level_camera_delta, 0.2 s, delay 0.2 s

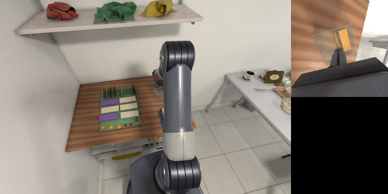R 139 666 646, 25 90 36, 69 -43 58, 3. Base. Head -16 50. Camera 741, 0 77 64, 100 0 0

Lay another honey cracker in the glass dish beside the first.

R517532515500499500506 B500500500 E500500
